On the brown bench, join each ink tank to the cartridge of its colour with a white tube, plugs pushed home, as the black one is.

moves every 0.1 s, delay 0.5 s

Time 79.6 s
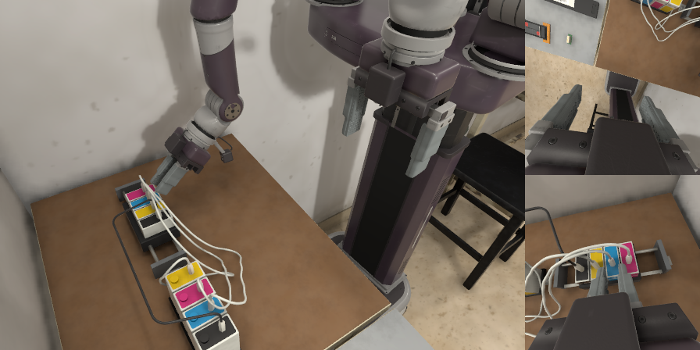C543 R446639391438567460447500585035e484531415 L540575342500600500438500579094e575464369

R516485511503500495500
R508493506502500497500
hold
hold
hold
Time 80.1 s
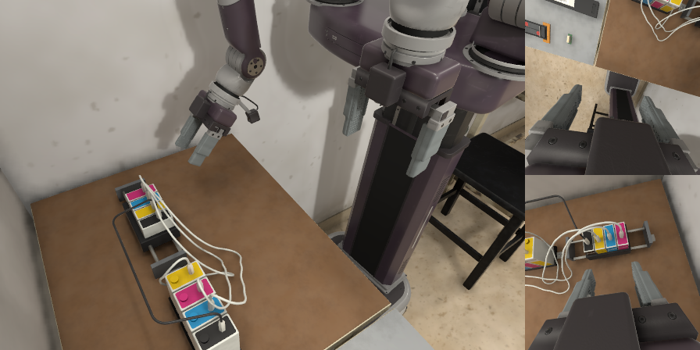C543 R462623402448579467447500585060e490510418 L540575342500600500438500578094e574464369

R505500493500498501495
R509502484500496502486
R514504469500494505500
R519506457499492509489
R522507448498493511500
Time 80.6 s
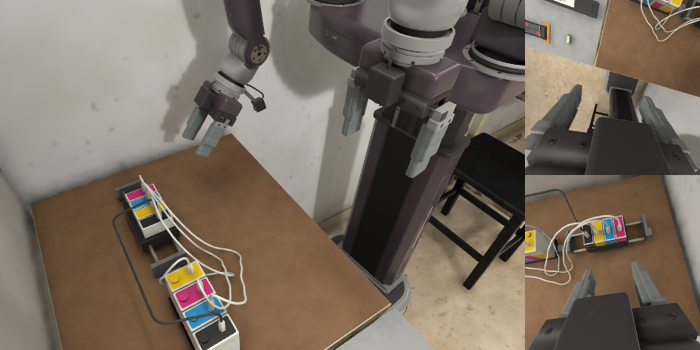C543 R463623403450580468447500585060e491507419 L540575342500600500438500579094e575464369

R524507444497495510489
R523507443496497509500
R520506447495499507500
R513503467e523513490 Le500500500
R505500488e512506507 Le499500500
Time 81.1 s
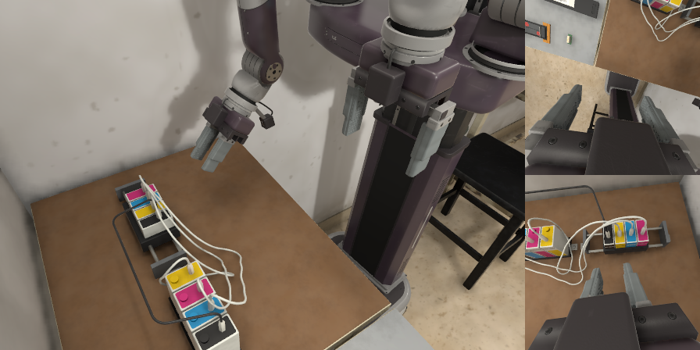C543 R471626382443573461438493578024e502514405 L540575342500600500438500578094e575464369

Re506503516 Le499500499
Re506504518
Re506505519
Re507506523 Le499499500
Re510509530
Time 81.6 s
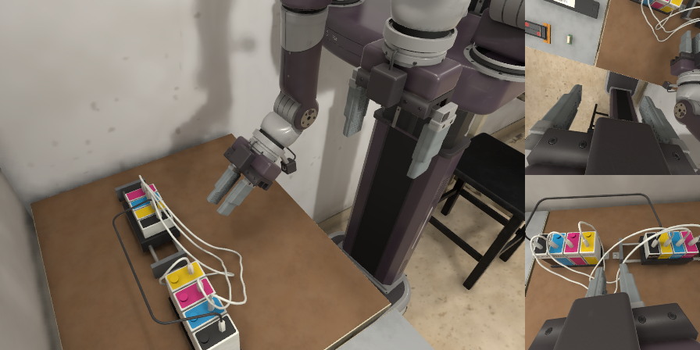C543 R478628363438566457438492578024e518522396 L540575341500600500438500579094e575464369

Re509508527 Le499499500
R501499502500500501500e508509525 Le499499500
R504501489499501501491e510512509 Le498500499
R511505466496503501500
R516508449495505501500
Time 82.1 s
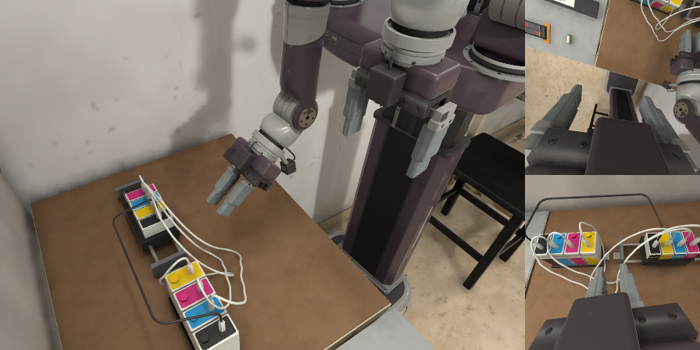C543 R478628363438566457438492578024e520523406 L540575342500600500438500578094e574464369

R518508443494507500500
R517507445494507499500
R515507451496504498500
R511505463497502498500
R507503477498500499500
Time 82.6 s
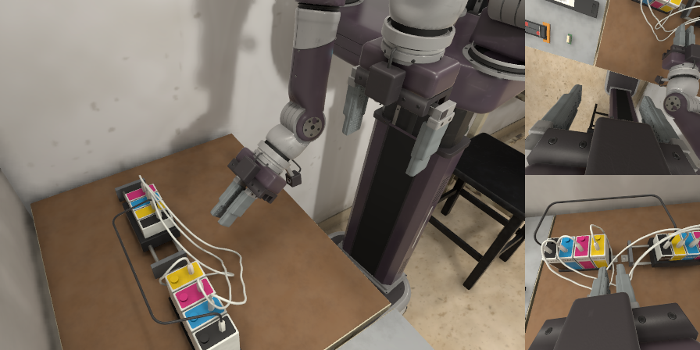C543 R481630351435563457441495581015e526532405 L540575342500600500438500578094e574464369

R503500489
hold
R500499500
hold
hold
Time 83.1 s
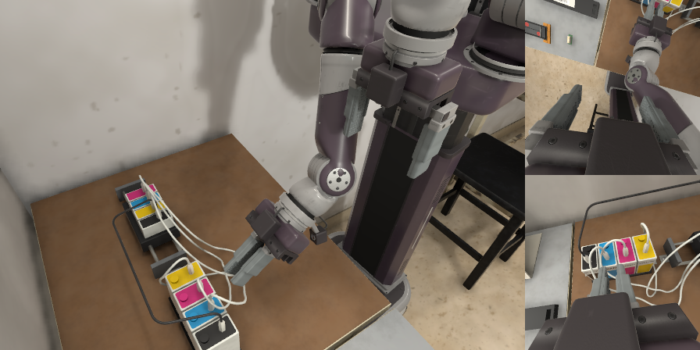C543 R488634328433561458447501585015e532543393 L540575342500600500438500579094e574464369

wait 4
R503494506500500500503
R507488512500500500529
R513479520
R516474525500500500516
R514477522
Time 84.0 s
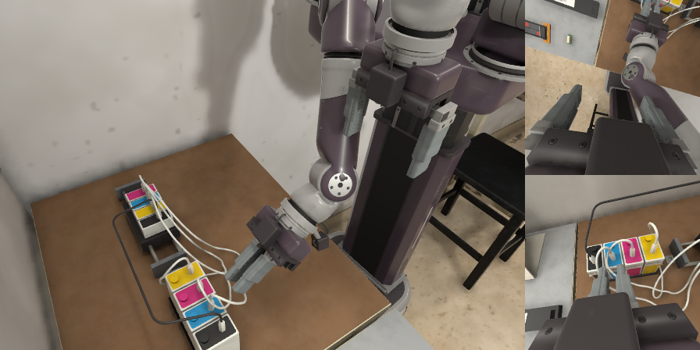C543 R488634327434561458447501585015e532543393 L540575342500600500438500578094e574464369

R510485516
R504492509
hold
hold
hold
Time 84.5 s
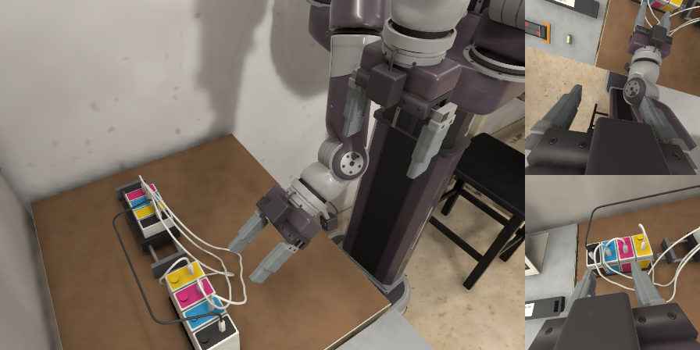C543 R493625335434561457446501584060e536530398 L540575342500600500438500579094e574464369

hold
hold
hold
hold
hold
